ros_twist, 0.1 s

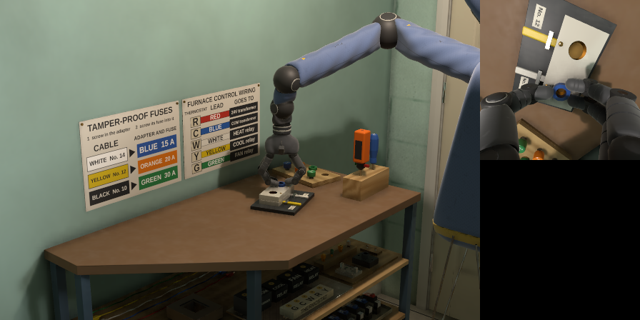R 753 84 51, 0 0 -100, 81 58 0, 20, tips 0 -22 157, 15 18 160, -15 24 161. Camera -668 1781 808, 66 -69 -29, -73 -69 -1

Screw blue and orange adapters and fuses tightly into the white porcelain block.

twist: {linear: {x: 0.000, y: -0.001, z: 0.000}, angular: {x: 0.00, y: 0.00, z: 0.00}}
gripper: {position: 0.005}
thumb: {thumb_x: 0.000, thumb_y: 0.000, thumb_z: 0.000}
index: {index_x: 0.000, index_y: 0.000, index_z: 0.000}
middle: {middle_x: 0.000, middle_y: 0.000, middle_z: 0.000}
